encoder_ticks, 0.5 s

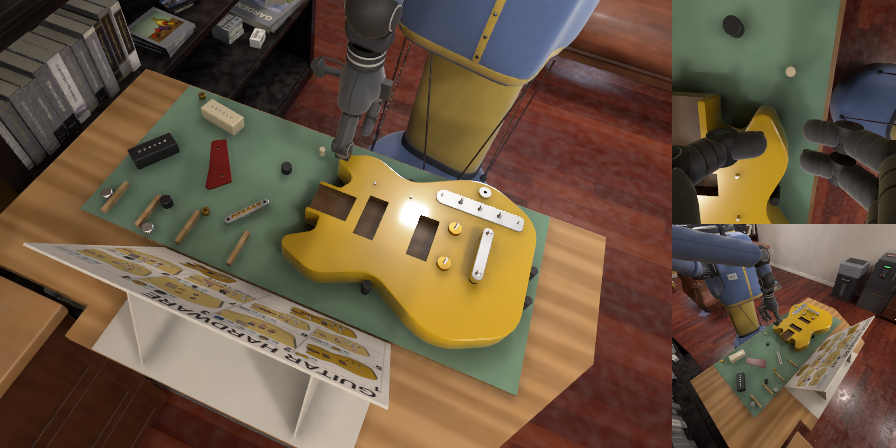R joints 121 23 -110 118 -70 22 -8, 635 -15 86, 0 1 -100, -98 -21 0, 30, tips 0 -27 159, 15 25 160, -15 25 160. Torso joints 549. Base. Camera 1154 244 716, -47 -24 -85, -56 82 8
3430,2308,793,3387,1253,2297,1952,30,0,-27,159,15,25,160,-15,25,160,549,0,0,2048

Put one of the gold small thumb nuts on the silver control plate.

3465,2449,729,3417,1227,2292,1820,30,0,-27,159,15,26,160,-15,26,160,547,0,0,2048
